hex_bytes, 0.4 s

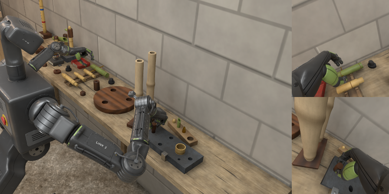R 71 895 1176, -9 99 13, 75 -2 66, 16, tips 15 32 124, 24 63 125, 6 63 125, -10 43 56, -22 42 51. L -326 859 1766, 54 84 7, -66 47 -59, 42, tips 16 -18 124, 23 -75 126, 6 -75 125, -10 -40 66, -21 -39 59. Base. Camera 971, 2 53 85, 100 -4 0

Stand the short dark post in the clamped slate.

7EE7F6877800800800FCE8008008008008008008008008008008008008008008008008008008008008008E7800800800800800800800800800800800800800800800800800800
